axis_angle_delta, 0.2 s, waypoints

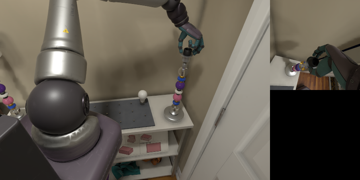R 602 -248 437, 0 2 -100, 18 -98 -2, 43, tips 15 18 124, 24 76 125, 6 76 125, -10 41 64, -22 40 58. Base. Camera -117 -219 765, 74 23 -64, 30 -95 0

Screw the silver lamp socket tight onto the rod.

position: -0.1 0.1 0.0; rotation: -0.01 -0.01 1.00 34.5; gripper: 4.3; thumb: 0.0 0.0 0.0; index: 0.0 0.0 0.0; middle: 0.0 0.0 0.0; ring: 0.0 0.0 0.2; little: 0.1 0.0 0.1
base: 0.0 0.0 0.0
